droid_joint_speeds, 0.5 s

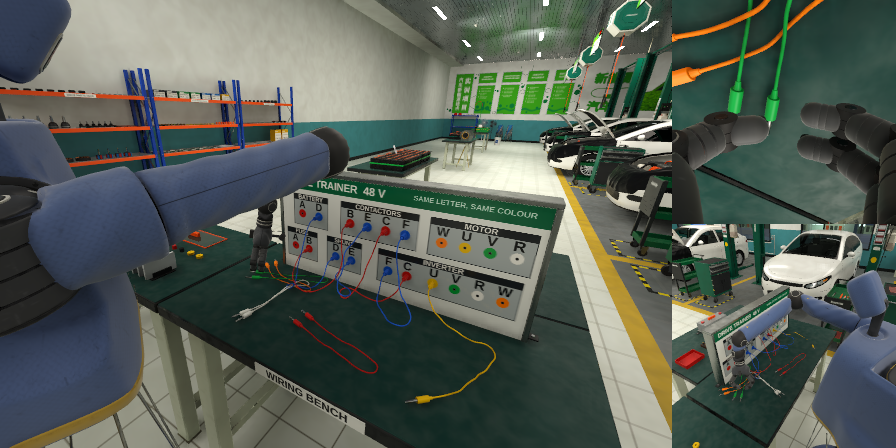R joints 99 -14 -109 86 -63 18 -49, 573 373 63, -16 8 -98, -48 -88 1, 24, tips 0 -24 158, 15 23 160, -15 23 160. Torso joints 717. Base. Camera 222 -687 642, 53 78 -34, 83 -56 1

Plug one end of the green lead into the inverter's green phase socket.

[-0.05, -0.05, -0.03, -0.06, 0.02, -0.02, -0.01, 0.84, 0.000, 0.000, 0.000, 0.000, 0.000, 0.000, 0.000, 0.000, 0.000, 0.000, 0.000, 0.000, 0.000]
